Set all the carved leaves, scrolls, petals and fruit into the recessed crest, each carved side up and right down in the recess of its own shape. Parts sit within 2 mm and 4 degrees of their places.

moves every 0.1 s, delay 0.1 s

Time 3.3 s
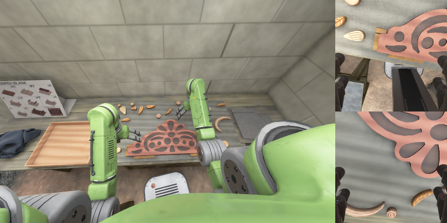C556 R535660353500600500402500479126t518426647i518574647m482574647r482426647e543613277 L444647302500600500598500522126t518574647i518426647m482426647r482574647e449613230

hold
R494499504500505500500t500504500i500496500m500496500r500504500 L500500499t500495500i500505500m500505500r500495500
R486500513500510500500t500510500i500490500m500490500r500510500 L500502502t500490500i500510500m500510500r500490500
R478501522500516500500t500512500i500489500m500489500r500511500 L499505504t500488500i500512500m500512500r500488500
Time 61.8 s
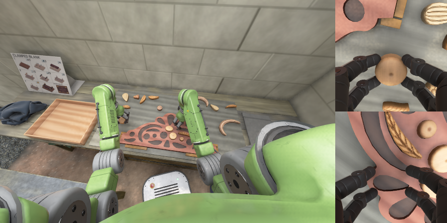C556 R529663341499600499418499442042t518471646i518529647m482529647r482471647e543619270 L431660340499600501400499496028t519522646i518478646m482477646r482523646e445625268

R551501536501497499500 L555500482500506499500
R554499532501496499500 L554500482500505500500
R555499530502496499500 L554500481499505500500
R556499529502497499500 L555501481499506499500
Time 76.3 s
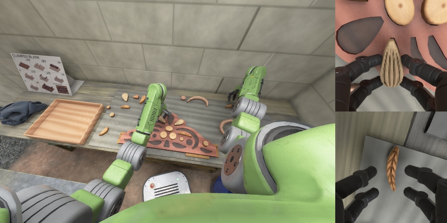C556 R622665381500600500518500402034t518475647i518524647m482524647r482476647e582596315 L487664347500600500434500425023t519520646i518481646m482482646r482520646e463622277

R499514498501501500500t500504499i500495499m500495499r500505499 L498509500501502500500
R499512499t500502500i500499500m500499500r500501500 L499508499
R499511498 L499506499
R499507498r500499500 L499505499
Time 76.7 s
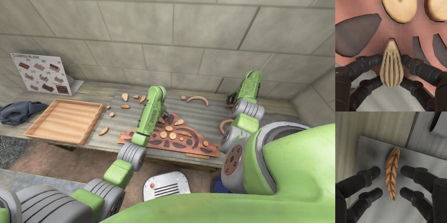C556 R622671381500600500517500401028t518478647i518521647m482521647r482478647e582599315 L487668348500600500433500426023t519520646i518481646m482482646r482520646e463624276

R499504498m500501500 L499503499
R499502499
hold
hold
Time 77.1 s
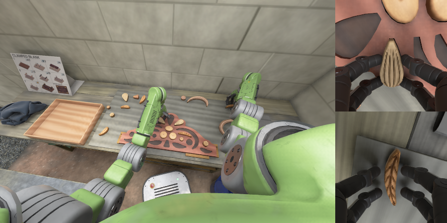C556 R622673381500600500517500401028t518478647i518522647m482522647r482478647e582599315 L487669348500600500433500426023t519520646i518481646m482482646r482520646e463624276

hold
R499499498t500506500i500495500m500495500r500505500 Lt500495498i500507498m500507498r500493498
R499500498 L499501499t501500500i500501500m500501500r500499500
R499500498t500506500i500494500m500495500r500505500 Lt500501500i500499500m500499500r500501500
Rt500506500i500494500m500495500r500505500 L499501498t500502500i500498500m500498500r500502500
Rt500506500i500494500m500495500r500505500 Lt500502500i500498500m500498500r500502500
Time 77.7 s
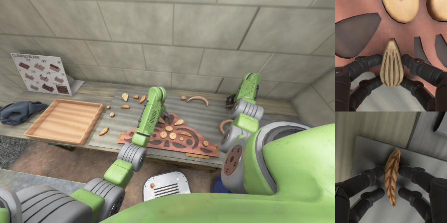C556 R622673381500600500517500401017t518484647i518517647m482517647r482483647e582600315 L487669348500600501433500426025t519521646i518479646m482480646r482521646e463624276

Rt500501499i500499499m500495500r500505500 Lt500503500i500497500m500497500r500503500
Rm500495500r500505500 Lt500504500i500496500m500496500r500504500
Rt500505498i500495498m500498499r500502499 Lt500504500i500496500r500505500
Rt500510497i500489497m500493497r500507497 Lt499504500i500496500m500497500
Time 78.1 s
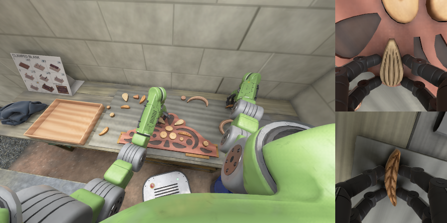C556 R622673381500600500517500401017t518484647i518517647m482513647r482486647e582600315 L487669348500600501433500426030t519524646i518477646m482478646r482524646e463624276

Rt500514496i500482494m500486494r500514494 Lm500497500
Rt500515494i500479492m500483492r500517492 Lt500502501
R499498499r500516493 L499500499t500501501r500502501
R499491499i500480492 L499495499i500501500m500501500r500499500
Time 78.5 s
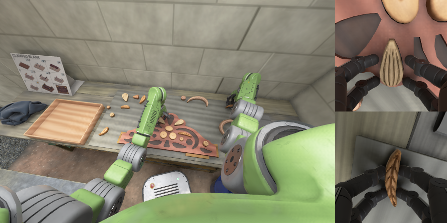C556 R622673381500600500517500401014t519487647i518516647m482513646r482488646e582600315 L487669348500600501433500426035t519526646i518475645m482475646r482526645e463624276

R499484498 L499490498t500496499i500508499m500508499r500492499
R499478498 L499485498500500500500t500494498i500509498m500509498r500490498
R497476497 L499483498t500501500i500497501m500497501r500502501
R489478495e494494497 L493485497500503500500e501496503
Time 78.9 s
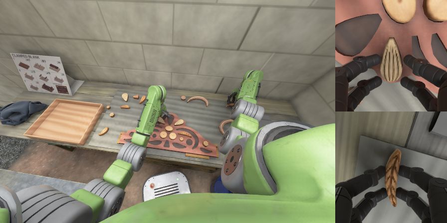C556 R622666381500600501517501401014t519487647i518516647m482512646r482488646e582598314 L487664347500600500433500426025t519522645i518481644m482482645r482519645e463622276

R479484491 L486489496500506500500t500504502i500493502
R466490487 L478493495500509500500
R454494483 L470496493500513500500
R444496480499501500500 L464498491500516500500m500499500
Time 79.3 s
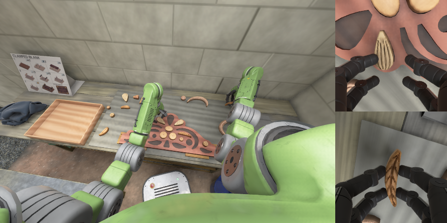C556 R611661377500600501517501401014t519487647i518516647m482512646r482488646e572603306 L479661346500600500425500434037t519527647i518474646m482474646r482526646e459622274

R437498477 L461499490500517500500
R435500476 L460499490500518501500
R435500477499501501500 L459499490500518501500
R435500477499502501500 L459500491499518501500
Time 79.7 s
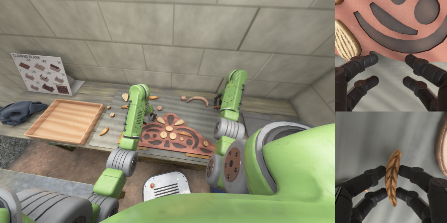C556 R585660367501600501516501401014t519487647i518516647m482512646r482488646e558611293 L463661343500600501410501456037t519527647i518474646m482474646r482526646e453622269

R434501477 L459500491499518501500
R434501477 L459500490500518500500
R435500477500501501500 L460499490500518500500
R434500476 L460499491500518501500
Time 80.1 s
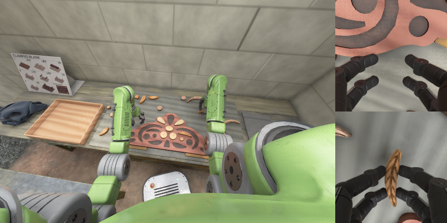C556 R556660358501600501514501401014t519487647i518516647m482512646r482488646e547615281 L445661339501600500402501483037t519527647i518474646m482474646r482526646e447620264

R435500476499501501500 L459500491500518501500
R435501477499501501500 L459500490500518501500
R435501477499501501500 L460500491500518501500
R435501477499501501500 L460501491500518501500
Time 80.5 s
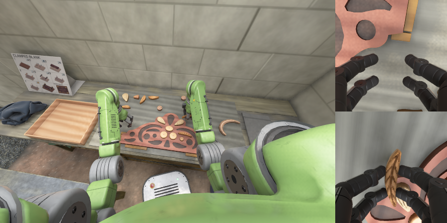C556 R528660348501600501512501401014t519487647i518516647m482512646r482488646e541618274 L427661335500600500401500510037t519527647i518474646m482473646r482526646e442618262

R434502476e486502496 L460501490500518500500
R434503477500501501500 L460503490500518500500
R436504477500502501500 L460503491500518501500
R442503479 L464504491500516501500
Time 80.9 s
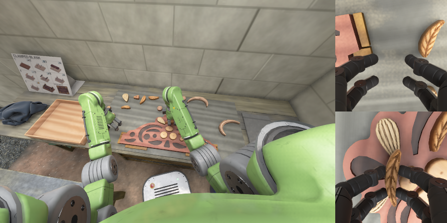C556 R499662338501600501510501401014t519487647i518516647m482512646r482488646e534620273 L409663331501600500407501537037t519527647i518474646m482473646r482526646e437617262

R450503482 L469503493501514501500
R460503485 L477503494501511501500
R470502489 L483502495500508501500
R481501493500501501500 L489501497500505501500
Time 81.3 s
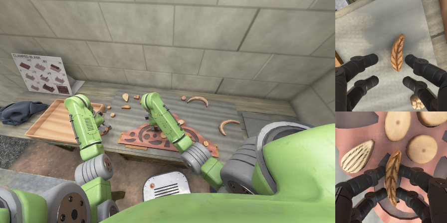C556 R479663331501600501510500400014t519487647i518516647m482512646r482488646e528621275 L396665328500600500416500555037t519527647i518474646m482473646r482526646e433616262

R489500495 L494500498500503501500
R496500497 L498500498500502500500
hold
hold
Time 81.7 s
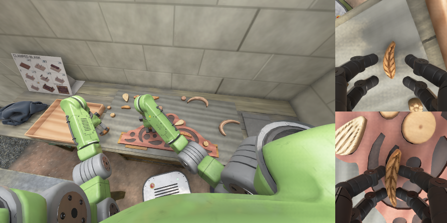C556 R475664329500600500509500400014t519487647i518516647m482512646r482488646e526621275 L393665328500600500419500559037t519527647i518474646m482473646r482526646e432616262

hold
hold
hold
R503500500
hold
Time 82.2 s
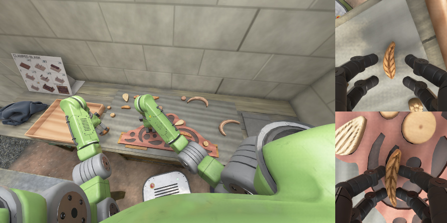C556 R475664330500600500509500400014t519487647i518516647m482512646r482488646e527621275 L393665328500600500419500559037t519527647i518474646m482473646r482526646e432616262

hold
hold
R501503499 L502504499t500499500
R501507499500499500500 L503510499t500495499i500506499m500506499r500494499
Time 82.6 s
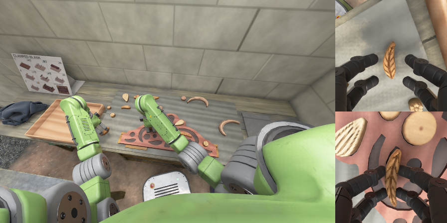C556 R475664330500600500509500400014t519487647i518516647m482512646r482488646e527622275 L394666328500600500419500558037t519527647i518474646m482473646r482526646e433617262

R500508500 L503513499t500497500i500502500m500502500r500498500
R500508500 L502512500t500497499i500504499m500504499r500496499
R501508499 L501511500t500501500i500500501m500500501r500500501
R501507499 L501509499t500501500
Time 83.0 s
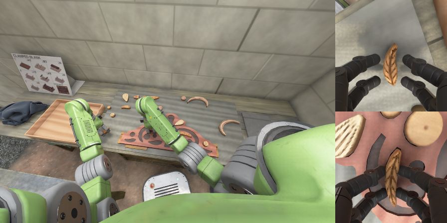C556 R475668330500600500510500400014t519487647i518516647m482512646r482488646e527623275 L394672328500600500419500558030t519523646i518477646m482477646r482523646e433619262

R501504499 L501506499
R501502499 L501504499
R501501499
hold
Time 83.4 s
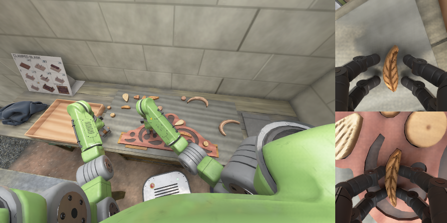C556 R475670330500600500510500400013t519487647i518516647m482512646r482488646e527624275 L394674328500600500419500559031t519524646i518477647m482476647r482523647e433620262

hold
Rt500507498i500490497m500492497r500508497 L501500499t500496501i500506500m500506500r500494500
R501501499t500501500i500499500m500499500r500501500 L501501499t500496501
Rt500499500i500501500m500501500r500499500 L501501500t500495500i500506500m500506500r500494500
Rt500499500i500502500m500501500r500499500 L501500500t500493499i500506499m500506499r500494499
Rt500498500i500502500m500502500r500498500 Lt500494499i500506499m500503499r500497499
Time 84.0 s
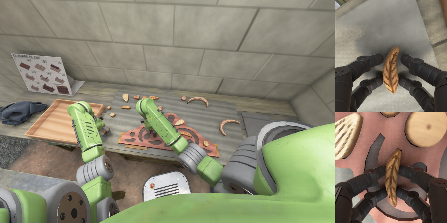C556 R475670330500600501510500400016t519485648i518517647m482514647r482486647e527624275 L394675328500600500419500558021t519519647i518482647m482482647r482518647e433621262

Rt500497500i500503500m500502500r500498500 Lt500495500i500506500m500501500r500499500
Rt500490500i500509500m500508500r500492500 Lt499500500i500502500
Rt500487499i500513500m500510500r500490500 Lt500496498i500506497m500508497r500492497
Rt500487499i500513500 Lt500492496i500512494m500515494r500485494
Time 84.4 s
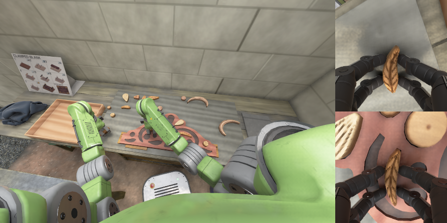C556 R475670330500600501510500400026t519480647i518521647m482518647r482482647e527624275 L394675328500600500419500558014t518516647i518486647m482482647r482518647e433621262

Rt500495499i500510499m500506500r500495500 Lt500490496i500513494m500516494r500483494
Rt500501500m500505500
R501499499t500504500 L501497499
R501495499i500497501 L501491499i500513495m500516494r500485494
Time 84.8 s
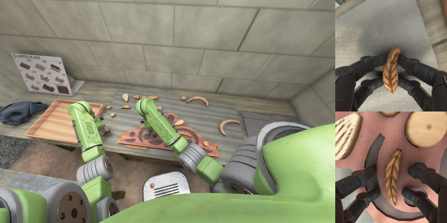C556 R475670330500600500510500400044t519472646i518532646m482524646r482475647e527624275 L394675328500600500419500559011t518514646i518487646m482483646r482516647e433621262

R501489499i500493501 L501484499r500484494
R501485499m500499500 L501478499
R503484500 L502476499t500490496i500514494m500517493r500484493
R511485502500504500500 L505479498500502500500
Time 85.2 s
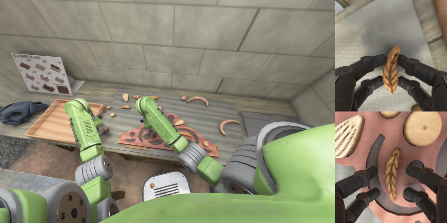C556 R475665330500600501510501400036t519475646i518527647m482527646r482475647e527622275 L394667328500600501419500558011t518514646i518487646m482483646r482516647e433617262

R521489505500509500500 L509485497500504500500r500483493
R533493509500514500500 L514490497500507500500m500518493
R545496513500519500500 L519494496499510500500
R555498515500524500500 L523496495499513500500
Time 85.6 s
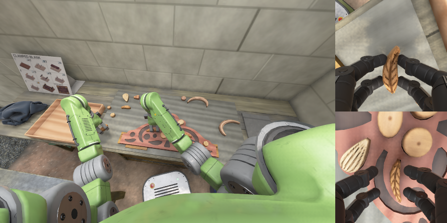C556 R486661333500600500493500400035t519475646i518526647m482526646r482475647e533621274 L399662327500600501424500565011t518514646i518487646m482483646r482516646e436615260

R561499516500526500500 L526498494500514500500
R563500517499527500500 L526499493500514500500
R564500517500528499500 L526500493500514500500
R565500515500528499500 L526500493500515500500
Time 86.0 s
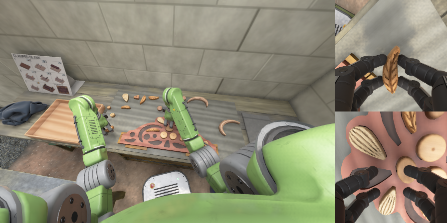C556 R512661341499600500455499411035t519475646i518526647m482526646r482475647e540622272 L409661325500600500439500580011t518514646i518487646m482483646r482516646e440615255

R564500513500528499500 L526500492500515500500
R565500510500528499500 L525499491500514500500
R566500506500528499500 L525500491500514500500e508504489
R566500500500528499500 L525500490500514499500e507504489
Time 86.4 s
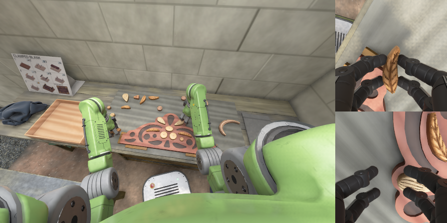C556 R541661346499600500422499438035t519475646i518526647m482526646r482475647e546623273 L421661321499600501459499591011t518514646i518487646m482483646r482516646e445616249

R566501495500528499500 L525501489499514499500e506504488
R565502489500527499500e512494495 L524501488499515500500e506506488
R562503484500527498500 L522502488500514500500e505505487
R556504482500525498500 L520503488500513499500e505501486
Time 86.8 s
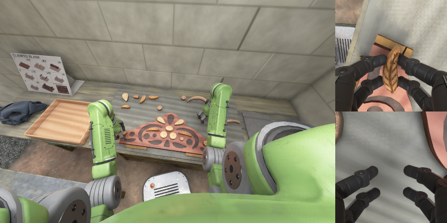C556 R569661343499600500403499475035t519475646i518526647m482526646r482475647e551622271 L431661317499600500480500598011t518514646i518487646m482483646r482516646e447618242

R548505482500522499500 L518505489500511499500
R538504485500517499500 L514503492500509500500
R528503488500512499500 L510502493500507500500
R518502492500508499500 L506501495500504499500
